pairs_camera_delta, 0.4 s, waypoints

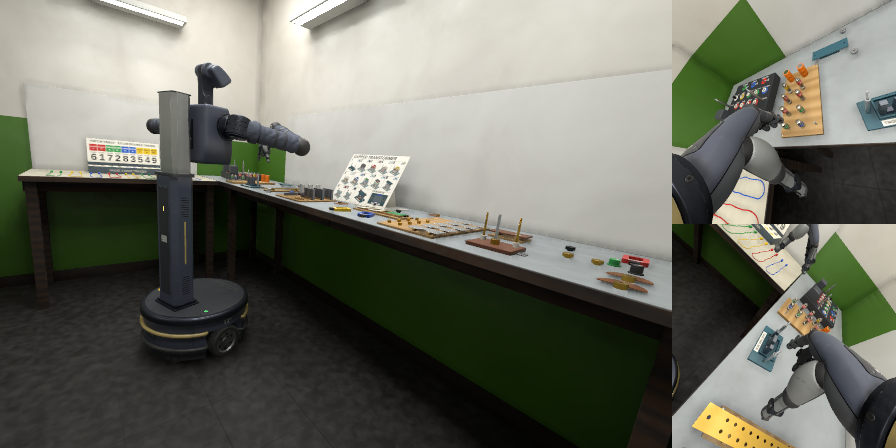R -457 -402 1941, -9 97 23, -68 -23 69, 71, tips 15 -12 123, 15 105 124, 6 43 74, -10 40 66, -21 39 59. L -778 -484 2118, -8 98 19, -41 14 -90, 96, tips 15 12 123, 21 -106 124, 4 -106 125, -13 -107 122, -28 -104 102. Base. Camera 1025, 8 -98 -19

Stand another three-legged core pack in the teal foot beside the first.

R: position x=+103 y=+31 z=-110 rotation rx=-0.6 ry=+1.0 rz=+0.2 thumb thumb_x=+0 thumb_y=+0 thumb_z=+0 index index_x=+0 index_y=+0 index_z=+0 middle middle_x=+0 middle_y=+0 middle_z=+0 ring ring_x=+0 ring_y=+0 ring_z=-1 little little_x=+1 little_y=-1 little_z=-1 | L: position x=+0 y=+0 z=+0 rotation rx=+0.0 ry=+0.0 rz=-0.1 | base forward=+0 left=+0 turn_left=+0.0
